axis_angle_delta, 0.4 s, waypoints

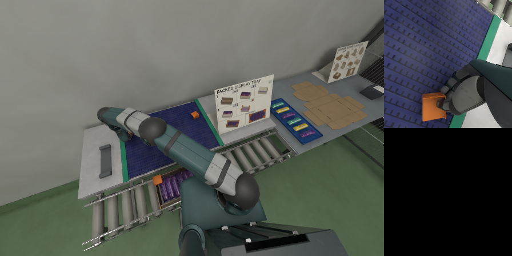R 497 516 889, 60 0 -80, -80 0 -60, 10, tips 15 33 125, 21 59 125, 4 56 125. Base. Head -7 56. Camera 11 165 1607, 56 -7 -83, -12 -99 0

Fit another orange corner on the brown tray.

position: 0.0 0.0 0.0; gripper: 0.0; thumb: 0.0 0.8 -0.2; index: 0.0 -0.2 0.0; middle: 0.0 -0.1 0.0
base: 0.0 0.0 0.0
